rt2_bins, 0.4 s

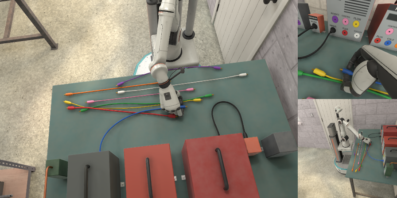R 514 -6 799, 5 42 -91, 99 -11 0, 9, tips 25 44 154, 25 87 157, 9 62 105, -14 57 93, -30 55 84. Base. Camera 963 -173 2021, -40 -1 -92, 13 99 -7

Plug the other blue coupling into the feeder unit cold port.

0 129 128 128 128 128 128 246 128 127 128 129 122 128 128 128 128 128 128 128 128 128 129 128 128 128
